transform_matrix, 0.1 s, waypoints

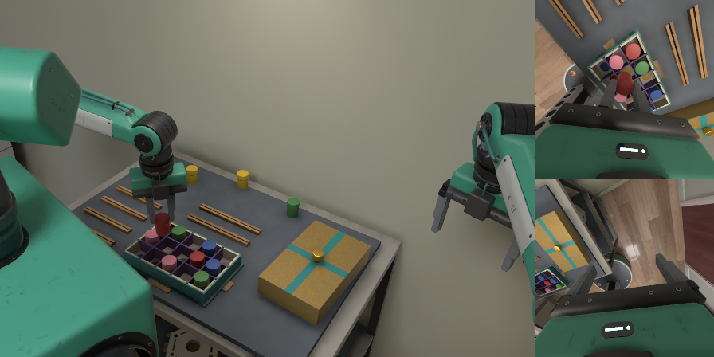R 646 -301 315, 0 0 -100, 0 -100 0, 110. L 447 271 131, 0 0 -100, 87 -49 0, 30. Base. Camera -39 -472 858, 61 55 -58, 70 -72 5
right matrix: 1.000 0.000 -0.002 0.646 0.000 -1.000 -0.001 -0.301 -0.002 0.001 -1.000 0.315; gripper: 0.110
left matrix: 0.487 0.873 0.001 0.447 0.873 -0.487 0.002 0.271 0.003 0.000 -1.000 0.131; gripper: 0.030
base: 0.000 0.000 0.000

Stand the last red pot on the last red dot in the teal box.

right matrix: 1.000 0.000 -0.001 0.646 0.000 -1.000 -0.001 -0.301 -0.001 0.001 -1.000 0.315
left matrix: 0.525 0.851 -0.008 0.407 0.851 -0.525 -0.001 0.252 -0.005 -0.006 -1.000 0.121; gripper: 0.020
